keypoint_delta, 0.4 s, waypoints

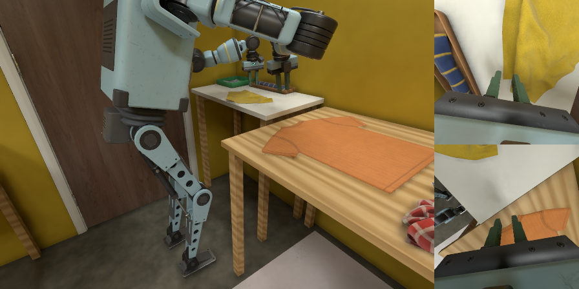R 264 225 953, 15 98 10, 96 -16 21, 23. L 186 265 1285, 4 100 3, -99 4 -16, 24. Base. Camera 1127, -3 44 90, 100 6 0

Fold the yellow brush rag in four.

L494511538493499484488503503 B500500500
